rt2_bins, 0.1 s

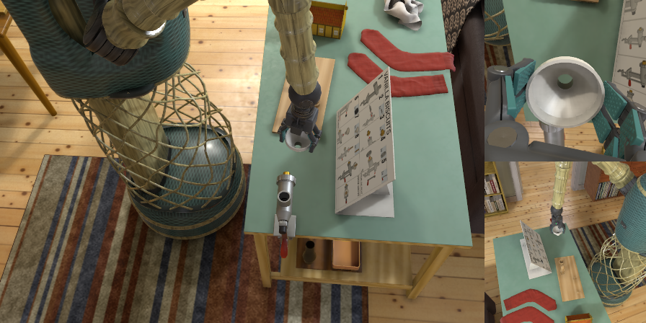R 547 -280 205, -6 0 -100, 95 -32 -6, 82. Base. Camera 568 -1109 1489, -12 50 -86, 99 9 -9

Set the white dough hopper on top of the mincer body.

0 125 108 136 127 128 126 77 128 128 128
